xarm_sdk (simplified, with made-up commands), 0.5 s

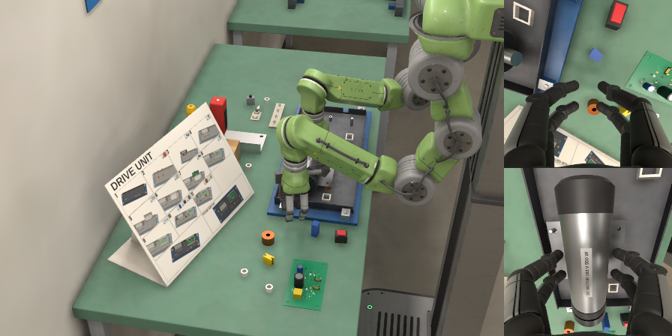R 366 -46 71, 0 0 -100, -100 0 0, 73, tips 18 -44 146, 18 45 147, -18 45 147, -18 -44 147. L 378 192 83, 1 -1 -100, -36 93 -1, 27, tips 18 22 146, 18 -21 146, -18 -22 146, -18 22 146. Base. Camera 179 1515 1246, 18 -77 -61, -98 -21 -2
right.set_servo_cartesian([365.6, -45.9, 71.2, -179.9, 0.1, -89.9])
right.set_gripper_position(492)
right.move_thumb(18.0, -44.2, 146.3)
right.move_index(18.4, 44.8, 146.7)
right.move_middle(-18.4, 44.8, 146.7)
right.move_ring(-18.4, -44.4, 146.6)
left.set_servo_cartesian([377.7, 192.5, 83.2, -179.2, 0.3, -159.1])
left.set_gripper_position(182)
left.move_thumb(18.3, 21.7, 146.4)
left.move_index(18.4, -21.2, 146.4)
left.move_middle(-18.4, -22.0, 146.2)
left.move_ring(-18.4, 21.7, 146.1)
base.move(0.0, 0.0, 0.0)

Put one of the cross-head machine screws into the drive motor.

right.set_servo_cartesian([366.2, -45.0, 118.5, -180.0, 0.0, -89.9])
right.set_gripper_position(499)
right.move_thumb(18.1, -44.9, 146.3)
right.move_index(18.4, 45.4, 146.6)
right.move_middle(-18.4, 45.5, 146.6)
right.move_ring(-18.4, -44.9, 146.5)
left.set_servo_cartesian([377.8, 192.6, 83.3, -179.2, 0.4, -159.1])
left.set_gripper_position(183)
left.move_thumb(18.3, 21.9, 146.5)
left.move_index(18.4, -21.1, 146.4)
left.move_middle(-18.4, -22.2, 146.3)
left.move_ring(-18.4, 21.6, 146.2)
